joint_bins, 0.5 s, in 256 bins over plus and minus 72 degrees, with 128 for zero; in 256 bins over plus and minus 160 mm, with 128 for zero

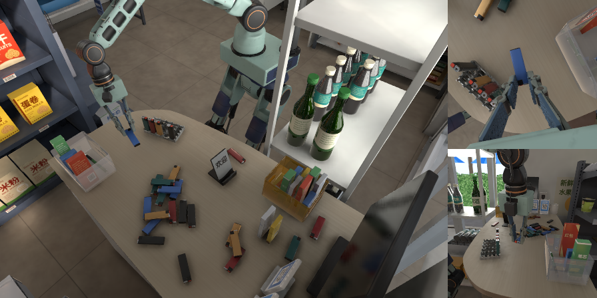R joints 23 53 29 71 -9 62 -82, 637 0 94, -1 26 -97, 99 -13 -5, 22. Torso joints 383. Base. Camera 874 769 866, -43 -47 -77, -74 67 0

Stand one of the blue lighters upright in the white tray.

87 132 100 109 87 170 168 25 128 128 128 128
